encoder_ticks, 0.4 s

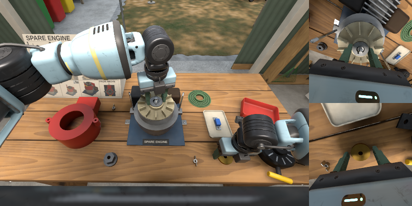R joints 103 64 -110 131 -115 72 -107, 338 -274 12, -1 -1 -100, -1 -100 1, 70. L joints 113 11 -87 88 88 -92 91, 492 -5 165, -1 0 -100, 25 -97 0, 48. Torso joints 422. Base. Head 0 52. Camera 182 0 543, 62 0 -79, 0 -100 0
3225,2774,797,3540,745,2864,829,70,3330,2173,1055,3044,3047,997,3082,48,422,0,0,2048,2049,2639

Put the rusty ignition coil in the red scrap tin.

3238,2775,808,3549,762,2880,831,46,3357,2172,1081,3041,3072,967,3082,32,423,0,0,2048,2050,2638
